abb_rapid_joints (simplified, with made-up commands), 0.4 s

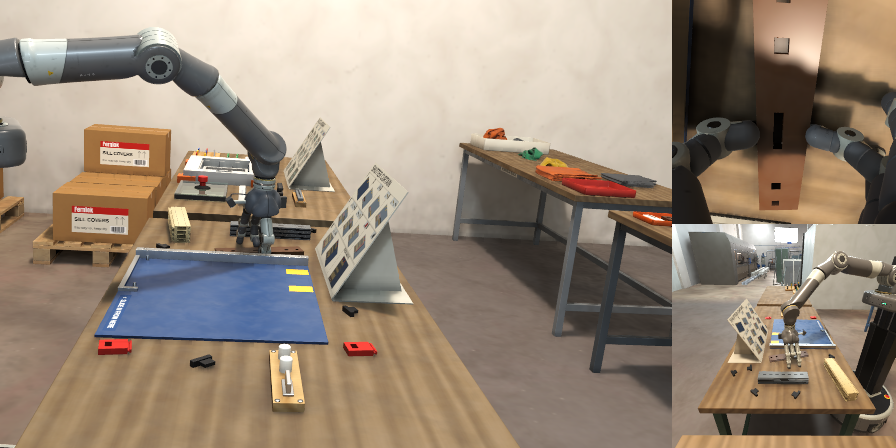R joints 13 75 28 62 -48 58 -83, 753 27 6, 1 5 -100, 11 99 5, 41, tips 0 -34 158, 30 99 174, 0 30 160, -30 99 174. Torso joints 907. Base. Camera 44 -1709 541, 46 86 -23, 89 -46 9
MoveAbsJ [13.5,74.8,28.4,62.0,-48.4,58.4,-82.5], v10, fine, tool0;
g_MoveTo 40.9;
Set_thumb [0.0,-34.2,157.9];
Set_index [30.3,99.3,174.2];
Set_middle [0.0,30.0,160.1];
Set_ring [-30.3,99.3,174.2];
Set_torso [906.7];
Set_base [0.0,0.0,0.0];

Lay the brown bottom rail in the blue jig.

MoveAbsJ [13.7,73.4,28.4,63.2,-48.2,58.8,-82.5], v30, fine, tool0;
g_MoveTo 26.1;
Set_thumb [0.0,-30.9,157.6];
Set_index [30.3,94.3,176.2];
Set_middle [0.0,23.6,157.6];
Set_ring [-30.3,94.3,176.2];
Set_base [-0.1,0.0,0.0];
